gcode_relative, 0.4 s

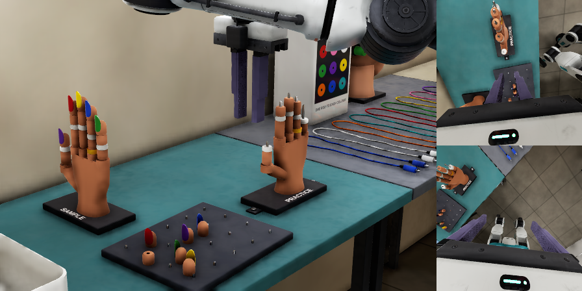R 370 45 348, 0 0 -100, -1 -100 0, 128. L 372 432 205, 1 0 -100, -61 -79 0, 30. Camera -824 390 553, 94 8 -32, 8 -100 0

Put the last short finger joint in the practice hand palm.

T2 G91 G1 X-67.3 Y46.3 Z-33.2
